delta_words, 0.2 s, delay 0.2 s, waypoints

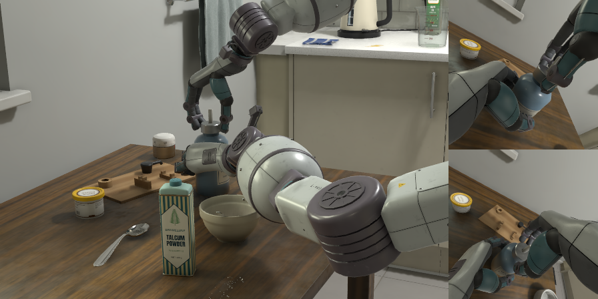R -41 417 1626, 2 100 1, -78 1 63, 53, tips 21 22 153, 34 95 155, 9 95 155. L -43 517 1621, 9 49 86, 100 -1 -10, 72, tips 21 -12 153, 30 -104 155, 6 -106 154. Base. Camera 585, -1 28 96, 100 3 0

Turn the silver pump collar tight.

R left 1 down 1 tipnear 1 ccw 34 open 1t499499500 L right 0 tipaway 0 close 14t502469495i499519498m500512498 B500500500
